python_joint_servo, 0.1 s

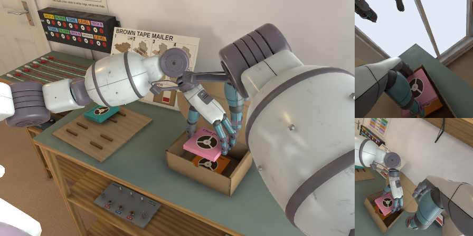R joints 40 76 -27 132 57 -55 33, 577 -295 327, 20 8 -98, 91 35 22, 65, tips 21 15 153, 29 101 155, 6 101 154. L joints 62 11 -56 82 69 -74 -40, 654 -177 124, 1 0 -100, 4 100 0, 100, tips 21 2 154, 30 -118 155, 6 -119 155. Torso joints 545. Base. Camera 56 -500 710, 66 47 -59, 54 -84 -6
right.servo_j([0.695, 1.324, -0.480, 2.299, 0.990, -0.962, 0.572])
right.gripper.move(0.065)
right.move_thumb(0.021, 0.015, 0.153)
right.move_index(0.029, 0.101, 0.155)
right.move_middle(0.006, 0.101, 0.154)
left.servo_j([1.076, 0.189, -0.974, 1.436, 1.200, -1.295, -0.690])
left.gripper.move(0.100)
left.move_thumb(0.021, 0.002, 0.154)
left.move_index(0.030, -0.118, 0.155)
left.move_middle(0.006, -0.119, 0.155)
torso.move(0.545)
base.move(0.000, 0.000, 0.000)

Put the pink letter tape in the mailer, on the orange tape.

left.servo_j([1.070, 0.190, -0.975, 1.431, 1.194, -1.282, -0.703])
left.gripper.move(0.086)
left.move_thumb(0.022, -0.027, 0.156)
left.move_index(0.029, -0.099, 0.157)
left.move_middle(0.006, -0.109, 0.155)
